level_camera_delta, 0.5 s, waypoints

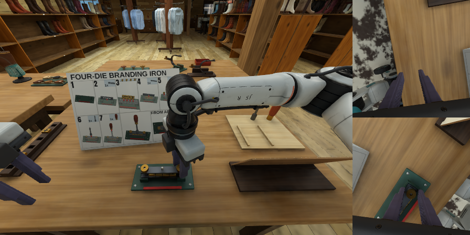R 12 375 213, 0 100 0, 44 0 -90, 34. L -348 335 133, 0 100 0, -2 0 100, 38. Base. Head -9 39. Camera 433, 0 63 78, 100 0 0

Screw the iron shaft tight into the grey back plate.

R500475500500487500500 L500500500500500500500 B500500500
